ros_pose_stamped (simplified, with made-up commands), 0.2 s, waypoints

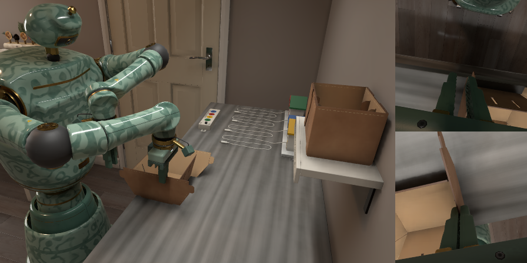R 529 -81 97, -7 1 -100, -1 -100 -1, 1. L 365 -104 135, 1 0 -100, 5 100 0, 15. Base. Camera 850 -725 606, -28 85 -44, 95 32 1
right_pose: {position: {x: 0.5287, y: -0.0811, z: 0.0970}, orientation: {x: -0.999, y: 0.004, z: 0.037, w: 0.005}}
right_gripper: {position: 0.0008}
left_pose: {position: {x: 0.3652, y: -0.1043, z: 0.1349}, orientation: {x: 0.023, y: 1.000, z: -0.002, w: 0.005}}
left_gripper: {position: 0.0150}
base: {forward: 0.0000, left: 0.0000, turn_left: 0.000}

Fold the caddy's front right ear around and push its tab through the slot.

right_pose: {position: {x: 0.5293, y: -0.0815, z: 0.0964}, orientation: {x: -0.999, y: 0.004, z: 0.037, w: 0.007}}
right_gripper: {position: 0.0000}
left_pose: {position: {x: 0.3649, y: -0.1077, z: 0.1338}, orientation: {x: 0.006, y: 1.000, z: -0.001, w: 0.005}}
